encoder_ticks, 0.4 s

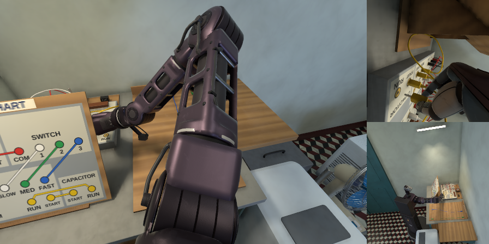R joints 11 117 -53 125 138 27 -99, 412 -447 86, 60 -57 -56, 71 70 3, 2, tips 14 29 104, 14 48 105, 6 38 53, -8 36 47, -19 35 43. Torso joints 576. Base. Head -80 42. Camera 64 -86 484, 13 -73 -67, -98 -17 0
2172,3374,1449,3471,3614,2359,920,2,14,29,104,14,48,105,6,38,53,-8,36,47,-19,35,43,576,0,0,2048,1138,2526

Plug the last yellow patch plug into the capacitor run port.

2172,3366,1449,3467,3613,2366,918,0,16,43,99,16,34,100,6,38,53,-8,35,47,-18,35,43,576,0,0,2048,1138,2526
